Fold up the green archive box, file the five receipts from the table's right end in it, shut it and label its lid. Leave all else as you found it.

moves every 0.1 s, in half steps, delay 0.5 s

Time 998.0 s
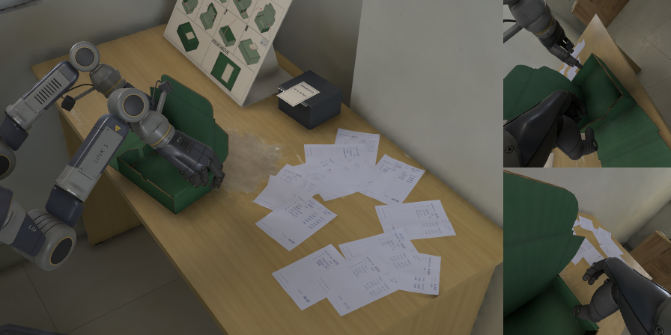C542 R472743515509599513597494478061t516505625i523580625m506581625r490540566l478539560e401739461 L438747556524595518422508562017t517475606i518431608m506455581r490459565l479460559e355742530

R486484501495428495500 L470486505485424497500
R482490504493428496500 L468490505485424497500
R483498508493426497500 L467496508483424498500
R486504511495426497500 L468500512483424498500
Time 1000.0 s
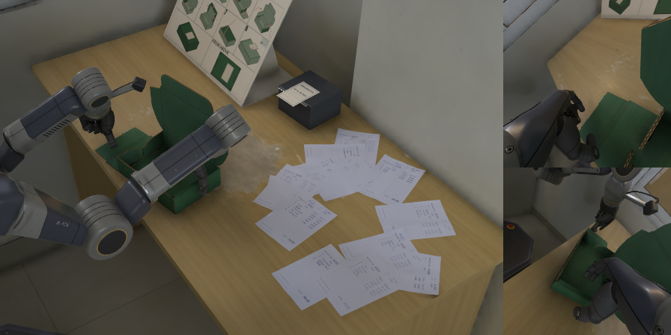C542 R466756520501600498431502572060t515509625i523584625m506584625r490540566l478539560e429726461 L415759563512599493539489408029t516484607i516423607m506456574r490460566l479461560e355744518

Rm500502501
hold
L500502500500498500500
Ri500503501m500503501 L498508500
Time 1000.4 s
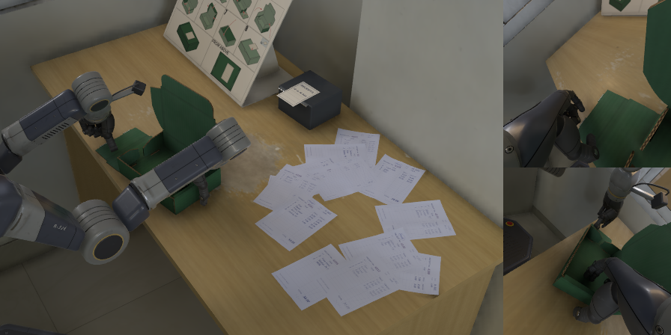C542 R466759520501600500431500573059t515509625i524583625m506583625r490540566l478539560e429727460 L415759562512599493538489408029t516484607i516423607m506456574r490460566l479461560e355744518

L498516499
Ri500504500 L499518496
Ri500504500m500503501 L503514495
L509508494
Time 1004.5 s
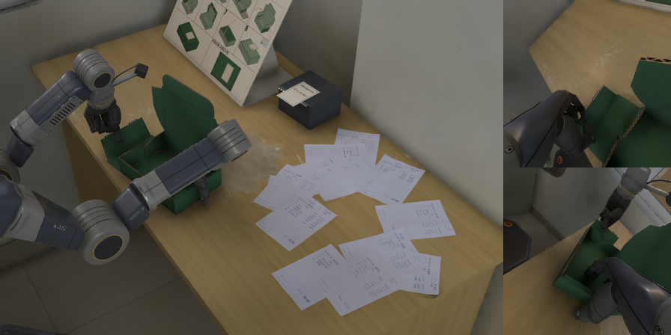C542 R467759520500600501431499573062t515509625i523587625m506584625r490540566l478540560e429727460 L421755559521593471536465413000t518462603i519441605m506456567r490459560l478460554e364740516

Ri499493500 Lt501490495i503513494m500500499r500500499
Ri499492500 Lt501490494
Rm500510502 Lt501489494i503514493
Lt501488493i503515492m500500499r500499499
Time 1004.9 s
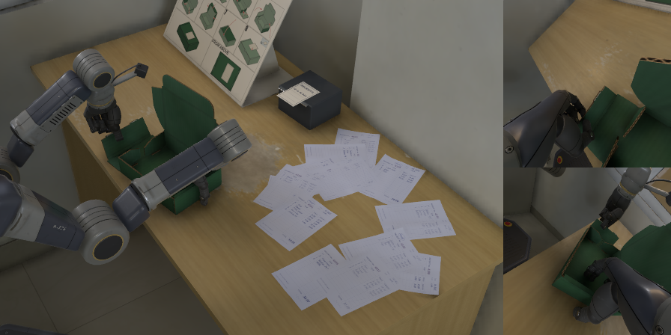C542 R467759520500600501431499573061t515509625i524586625m506584625r490540566l478540560e429727460 L421755559521593471536465413000t519459604i519442606m506456566r490458559l479459553e364740516

Lt501487492i503515491l500499499
Lt501486491i503516490
Ri499492500m500511502 L503500495
L504488493504502501500t501485490i503517489m500499499r500500499
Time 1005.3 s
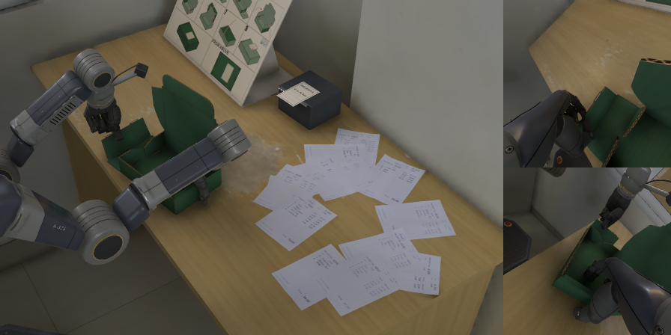C542 R467759520500600501431499573060t515509625i524585625m506583625r490540566l478540560e429727460 L421755559521593471536465413000t519459604i519443607m506456565r490458558l478459553e364740516

L508476490507502503500
L515470484509502504500e526486479
L522468478512500505500e532480464
Ri500495500 L528468471514500505500e532478462
L533472465514502505500e529478466
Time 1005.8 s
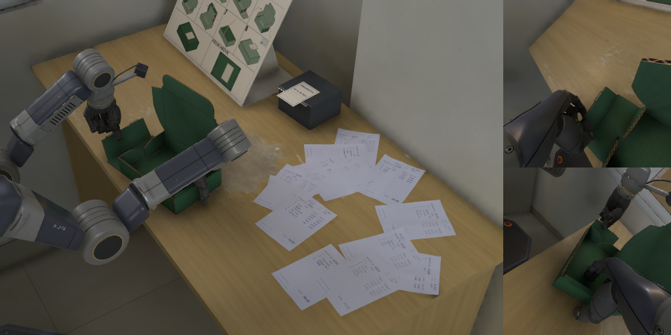C542 R467759520500600501431499573060t515509625i524584625m506584625r490540566l478540560e429727460 L421755559521594472537466413000t519459604i519443607m506456564r490457557l478458552e364740516

Ri500496500 L538482462512502505500e524482472
Ri500497500 L540492460509502504500e521484477
Ri500498500 L540502462507502503500e516484474
Rm500508502 L535510467505502503500e512486471
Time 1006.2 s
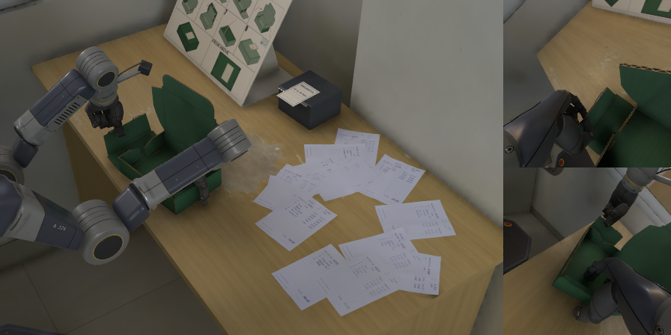C542 R467759520500600501431499573060t515509625i523582625m506585625r490540566l478540560e429727460 L424749556518596479538474411000t519459605i519443607m506455563r490457557l478458552e371736510

Ri500499500 L522514480502502501500e506492480
Li503516492m500500499r500499499l500500499
hold
Ri500499501m500507502r500500501 L502510500t499481487i503515493
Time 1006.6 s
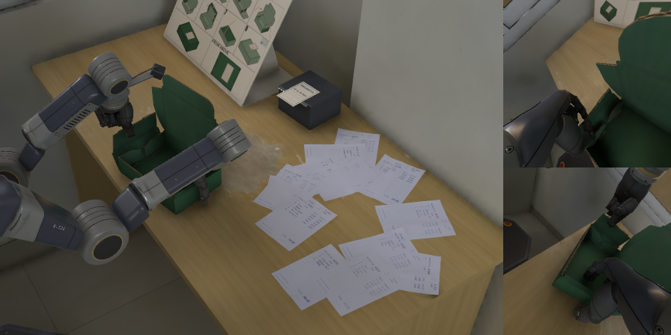C542 R467759520501600501432499573060t515509625i524582625m506586625r490540566l478540560e429727460 L431744549514598488539483410000t520460605i519443606m506455563r490457557l478458552e376732504

Ri500500501m501506502
L499510502t499485491i502512495
Ri500501500 L480504521491502498500t500495498i501505499e494502493
Rm501505502 L460500540485504495500t500501500i499500500e495500489
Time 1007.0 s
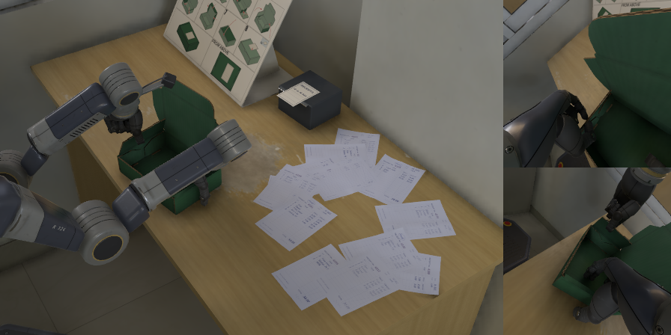C542 R467759520501600501432499573060t515509625i523582625m506586625r490540566l478540560e429727460 L435744546513599491540486409000t521462606i519443605m506455563r490457556l478458551e377731501

Rm501504501 L457498545t500502500i499498500e497500488
L462492538496502499500t500501500i500500499e501496487
Ri500502499m500504501 L468472530t500502500i500499500e515482484
Rm500503501 L473456525t500504500i500497500e528470479
Rr500500499 L472458527t498510501i498491502m500501505r500500503l500501501e530468479
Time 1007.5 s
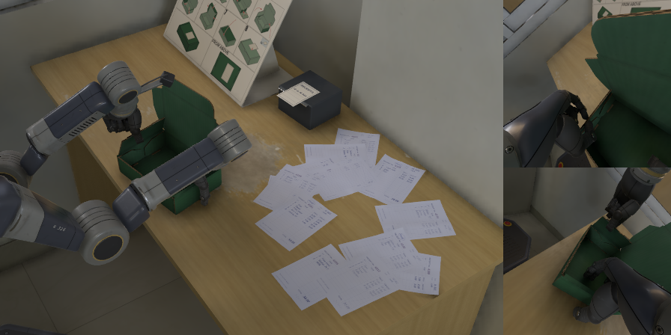C542 R467759520501600502432499573061t515509625i524583626m506586626r490540566l478540560e429727460 L432744549515598487539482410000t521462606i520443605m506455562r490456556l478458551e376731500

Ri500502500 L468468530t497510501i498491502m500501506r500502506l501502505e524470482
Ri500503501m500502502 L476482522m500500506r500504505l501501504e514482490
Lt498503500i499497501m500500506r500502505l501502504
Rm500502502 Li500498501m500500505r500500503l501501504
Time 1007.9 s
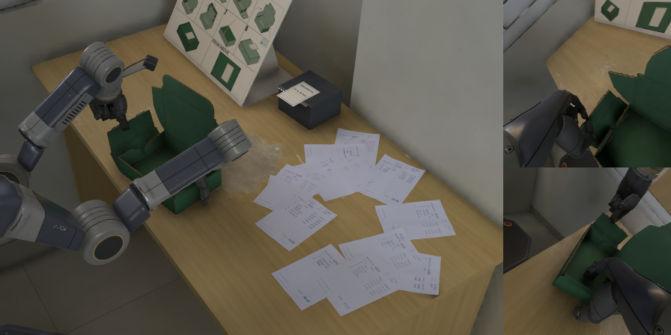C542 R467759520501600501431499573061t515509625i524583625m507586625r490540566l478540560e429727460 L423738557516597483538478410001t521465606i519442605m506455562r490456556l478458551e379727497

Ri500504500m500501502 Lm500501505r500499503l500501504
Lr500500502l500500501
Lt500503504i499496506m500501505
Ri500504500m500500502 Lt500512513i500485515m499495523r500501500
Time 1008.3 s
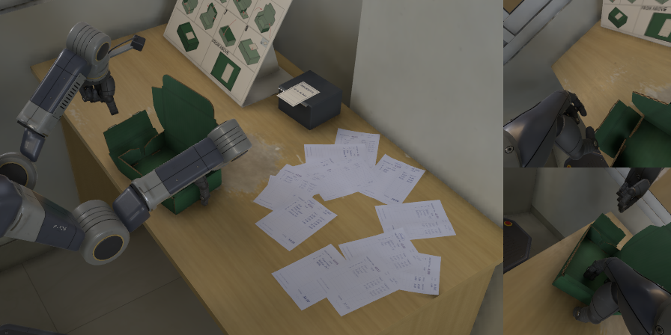C542 R467759520501600501431499573061t515509625i524583625m506586625r490540566l478540560e429727460 L419734561516597483538479410015t518474607i517433607m506456569r490459561l478460555e382723494

Lt500526517i501471516m498472544r500501501l501500500
Ri500501500 Lt500531513i506470510m498448545l501500501
Lt500526504i506479502m498446527l500500502
Ri500499500 Lt498514499i505492499m503462508
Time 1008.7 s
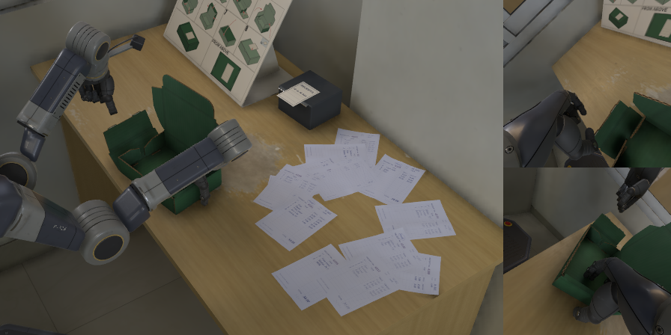C542 R467759520501600501431499573061t515509625i524585625m506586625r490540566l478540560e429727460 L419734561515597484538479410015t517474607i517432608m506457574r490459565l478461558e382723494

Ri500498500 Li503497499m502482500l500500501
hold
Ri500498500m500500502 Lt499495501i501507501m501505500
Ri500498500 L497502505499498496500t499489501i500515501m501512500e503494497
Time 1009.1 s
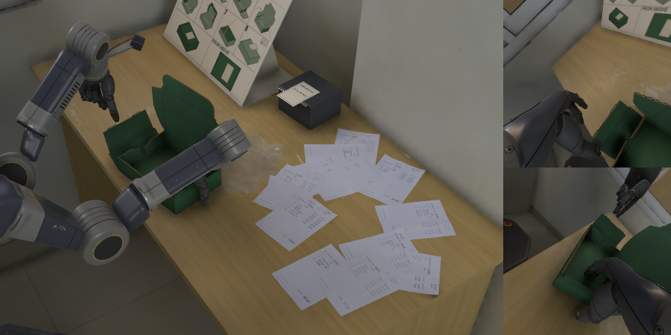C542 R467759520501600502431499573062t515509625i524587625m506585625r490540566l478540560e429727460 L419734561515597484538479410078t517503625i520399625m504421623r490460565l479461558e382723494

Ri500498500 L496504511497498495500t499486501i500515501e507490494
Ri500498500 L496504517496498491500t500488500i500511500m500511500e509490496
Rm500500501 L493506522495498489500t500489500i500512500m500512500e510490500
L491508523495496489500t500488500i500512500m500512500
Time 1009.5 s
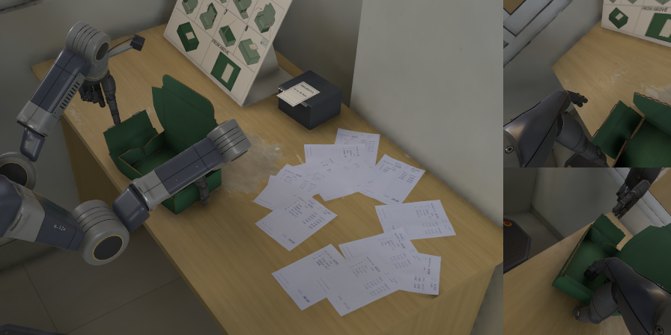C542 R467759520501600502431499573061t515509625i524586625m506585625r490540566l478540560e429727460 L419734561515597484538479410096t516512623i524394624m506394625r490460566l479461559e382723494

L491508525495496489500t500489500i500505500m500512500
L491508525495498489500t500496500i500504500m500505500
L491510523495498489500t500497500m500504500
L492514520493496489500
